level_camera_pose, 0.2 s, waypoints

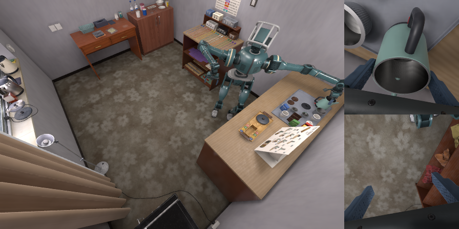R 385 1093 1111, 0 100 0, 95 0 -30, 110. L 1583 1176 910, 24 96 -16, 55 0 84, 95. Base. Camera 1298, -2 84 54, 100 3 0
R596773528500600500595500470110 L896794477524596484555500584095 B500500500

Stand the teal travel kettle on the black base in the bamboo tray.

L894784477524596483555501583083
